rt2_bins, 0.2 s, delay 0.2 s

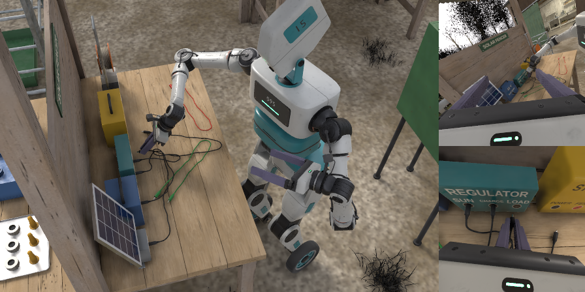R 541 -346 50, 52 -29 -81, -49 -87 0, 12. L 377 236 423, 38 -92 -11, -89 -33 -32, 128. Base. Camera 1057 928 1592, -39 -54 -75, -81 59 0

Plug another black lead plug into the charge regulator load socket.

0 131 123 127 128 129 138 255 128 128 128 128 128 128 0 128 128 128
